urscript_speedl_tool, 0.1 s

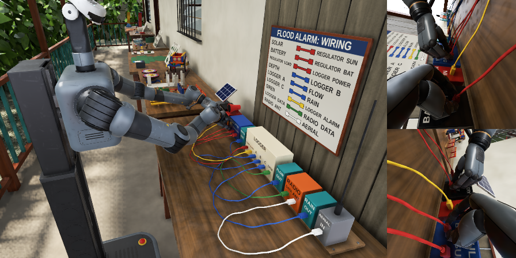R 186 618 1242, 65 75 16, -2 -19 98, 0, tips 13 35 123, 24 58 124, 6 45 64, -14 43 57. L 150 618 1389, 66 73 19, -45 19 87, 1, tips 14 -34 123, 24 -57 125, 6 -45 63, -14 -43 56. Base. Camera 1499, 0 45 89, 100 1 0

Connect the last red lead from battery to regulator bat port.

speedl(in_tool([0.021, 0.008, -0.030, 0.00, 0.00, 0.00]), a=5) # right
rq_move(255) # right
set_thumb([-0.021, -0.086, 0.025]) # right
set_index([0.005, 0.081, 0.031]) # right
set_middle([0.000, 0.000, 0.000]) # right
set_ring([0.000, 0.000, 0.000]) # right
speedl(in_tool([0.018, 0.009, -0.032, 0.00, 0.00, 0.00]), a=5) # left
rq_move(255) # left
set_thumb([-0.016, 0.091, 0.025]) # left
set_index([0.005, -0.091, 0.035]) # left
set_middle([0.000, 0.000, 0.000]) # left
set_ring([0.000, 0.000, 0.000]) # left
set_base([0.003, 0.000, -0.01])
